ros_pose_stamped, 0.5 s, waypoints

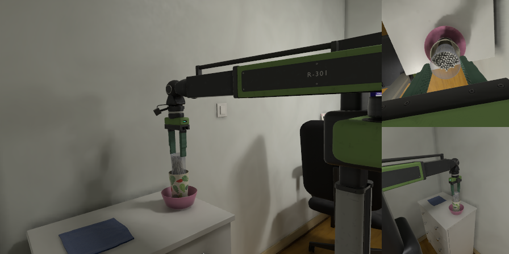R 147 -700 223, 0 0 -100, 0 -100 0, 61. Camera 722 121 426, -62 -78 -10, -78 62 -4
pose: {position: {x: 0.1471, y: -0.6998, z: 0.2232}, orientation: {x: 1.000, y: 0.000, z: 0.001, w: 0.002}}
gripper: {position: 0.0606}

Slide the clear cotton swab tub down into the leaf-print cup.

pose: {position: {x: 0.1470, y: -0.6999, z: 0.1664}, orientation: {x: 1.000, y: 0.000, z: 0.000, w: 0.000}}
gripper: {position: 0.0560}
